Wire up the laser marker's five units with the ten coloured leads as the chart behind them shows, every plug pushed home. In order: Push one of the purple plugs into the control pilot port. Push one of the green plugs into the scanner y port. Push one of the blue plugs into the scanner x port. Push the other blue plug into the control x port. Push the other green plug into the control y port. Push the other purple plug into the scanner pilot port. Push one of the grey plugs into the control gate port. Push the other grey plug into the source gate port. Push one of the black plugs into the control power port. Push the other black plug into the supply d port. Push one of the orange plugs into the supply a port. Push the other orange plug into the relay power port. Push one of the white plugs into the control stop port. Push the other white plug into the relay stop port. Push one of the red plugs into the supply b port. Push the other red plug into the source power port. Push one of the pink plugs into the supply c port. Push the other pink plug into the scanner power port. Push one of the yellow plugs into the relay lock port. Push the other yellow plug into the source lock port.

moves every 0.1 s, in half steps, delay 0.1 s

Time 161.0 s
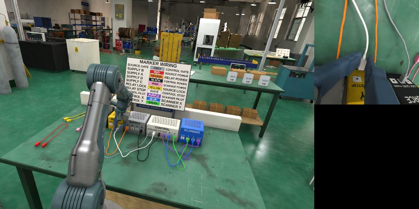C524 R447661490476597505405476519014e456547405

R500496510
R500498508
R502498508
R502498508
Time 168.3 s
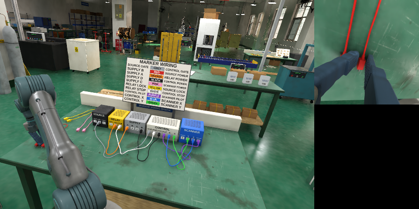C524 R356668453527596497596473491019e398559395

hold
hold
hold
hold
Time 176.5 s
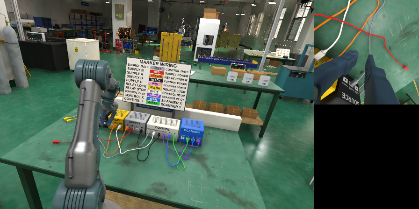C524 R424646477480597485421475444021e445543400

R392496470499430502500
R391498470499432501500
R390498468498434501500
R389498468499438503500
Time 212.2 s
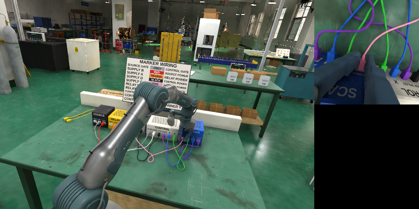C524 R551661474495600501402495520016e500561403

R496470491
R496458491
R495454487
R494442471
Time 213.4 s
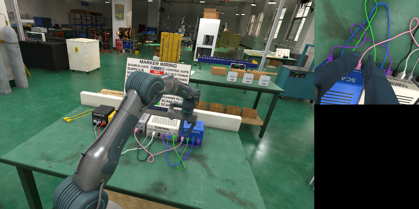C524 R549643463495600501402495520017e494548392

B501505500
B504515500
B506527500
B508538500
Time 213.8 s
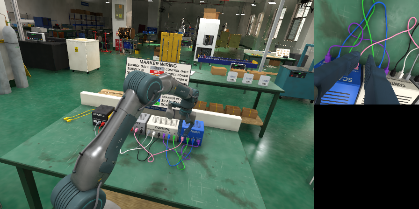C524 R543643464495600501402495520017e488548393

R495496497 B510547500
B512555500
B513561500
B514565500
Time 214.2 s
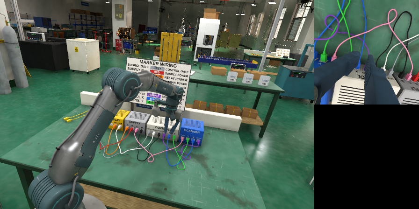C524 R521643468495600501402495520017e466548398

B515567500
B515567500
B514565500
B513561500
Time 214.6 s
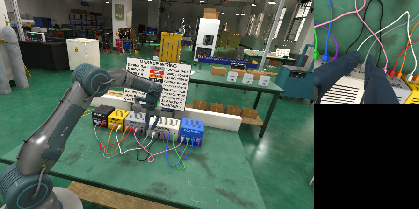C524 R493643474495600501402495520017e438548403

B512555500
B510547500
B508537500
B506526500
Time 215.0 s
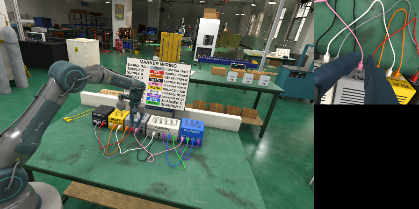C524 R473643478495600501402495520017e418548408

B503515500
hold
hold
hold
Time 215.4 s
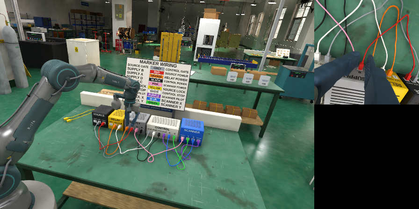C524 R469643479495600501402495520017e414548408

hold
hold
R488478501500494500504
R473464508500484502500
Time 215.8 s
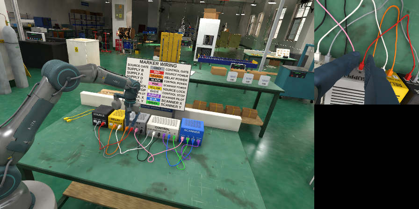C524 R469642479495600501402495519017e414548408

R439462522500470502500
R410476535500458502500
R389488541500450504500
R389494541500444506500
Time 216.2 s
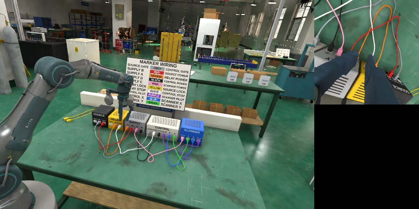C524 R452637486493600499401493491021e406545410

R390496541500438506500
R391496540499432506500
R391498539498430506500
R394498539497428507500
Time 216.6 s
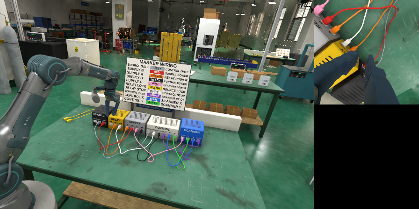C524 R429636495491599494417489446021e398546415

R395496538496428507500
R397498539496426505500
R396496538496426504500
R398498539495426503500
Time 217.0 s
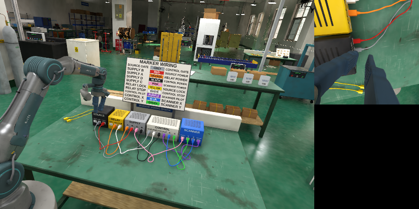C524 R408636504493599485457484411021e389550423

R398498538495426503500
R397498540494424502500
R398498539494426501500
R398498539494428500500
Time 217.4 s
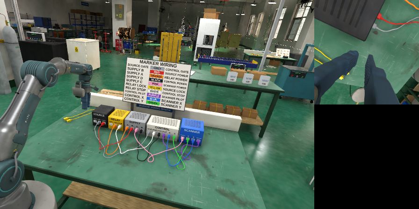C524 R384636514504598479517479404021e378557432

R396498542496432500500
R397498543497434497500
R394502543497438497500
R395508542496442498500
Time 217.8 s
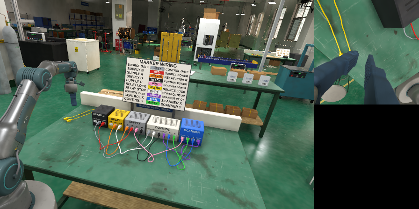C524 R364636522514597479554475420021e364568441

R403530540497448498500
R419550535498456499500
R447560521500470500500
R475552509500484500500
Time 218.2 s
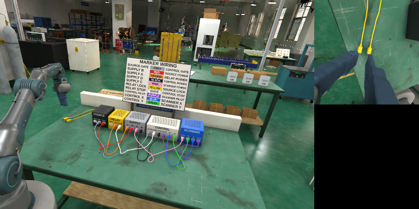C524 R347646530522596483577472442021e353583448

R496530501
hold
R503498498503500500500
R503496498
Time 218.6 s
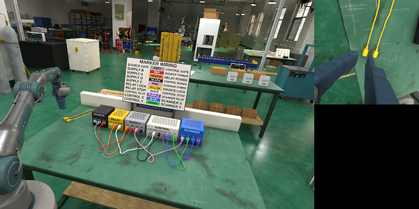C524 R346650531522596484578472444021e352584448

hold
R502500496
R513514490
R522528486500502500500
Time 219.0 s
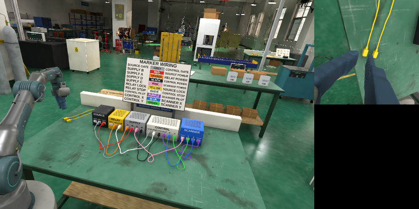C524 R346651530522596484578472444021e352583447

R531546481500504500500
R534554481
R524550486500502500500
R511536494501502502500
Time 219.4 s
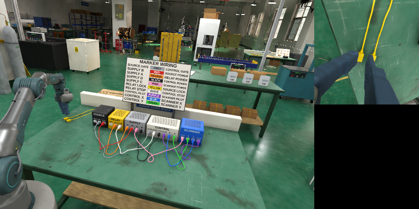C524 R352662527522596483577472442021e355579446

R500526497
R500522497
R499516498
R500512500
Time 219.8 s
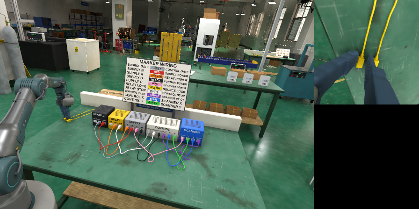C524 R352667527522596483577473442021e355580447

R500506500
R500504500
hold
R500498497500500500479
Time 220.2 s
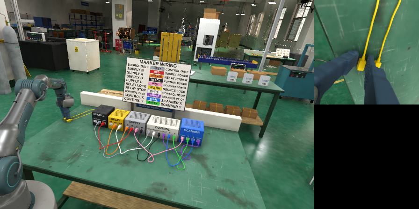C524 R352669527522596483577473442021e355582447

hold
hold
hold
hold
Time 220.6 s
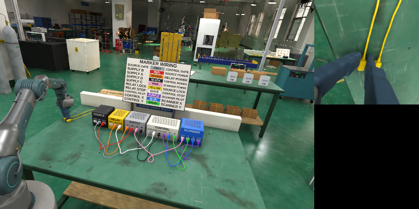C524 R352669527522596483577473442014e355581447

hold
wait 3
R502472496
R502446490500502500500
R511422463501512502500
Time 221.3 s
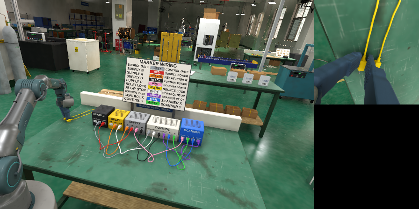C524 R352665527522596483577473442013e355579446

R524418431501522502500
R534428402501530502500
R537448385500536503500
R540464379500540503500
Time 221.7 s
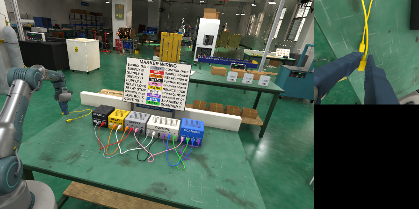C524 R357651512518597482566475429013e361556431

R541466378500542503500
R541468377502544501500
R540468379502546501500
R540470379501548503500
